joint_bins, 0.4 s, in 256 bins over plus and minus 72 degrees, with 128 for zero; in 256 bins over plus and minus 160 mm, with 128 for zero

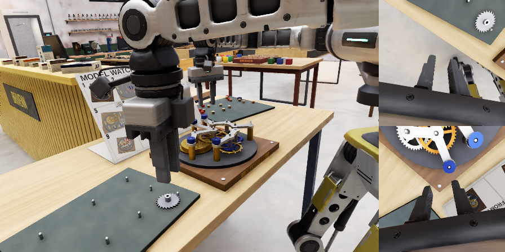R joints 89 51 -85 102 -90 94 126, 451 -231 132, 0 0 -100, 97 26 0, 33. L joints 109 37 -113 70 -72 85 5, 548 266 167, 0 0 -100, -40 -92 0, 22. Torso joints 424. Base. Camera 506 600 363, 1 -93 -36, -100 1 -7

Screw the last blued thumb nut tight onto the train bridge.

126 151 130 138 129 129 86 77 128 128 128 128 128 128 128 51 128 128 128 128
